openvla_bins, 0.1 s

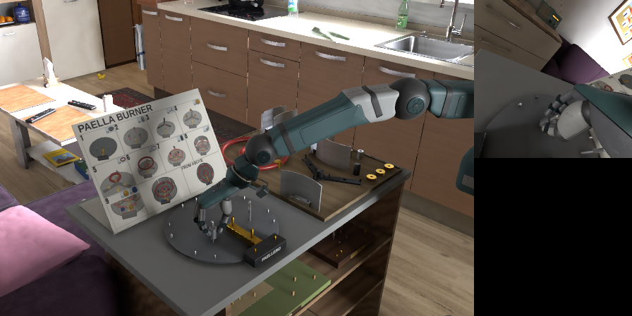R -57 177 1175, -1 89 46, -99 4 -11, 12, tips 16 35 124, 24 62 125, 7 63 125. Base. Camera 751, 1 -89 -46

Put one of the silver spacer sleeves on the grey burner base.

128 130 129 128 128 128 0 128 128 128 128 128 128 128 128 128 128 128 128
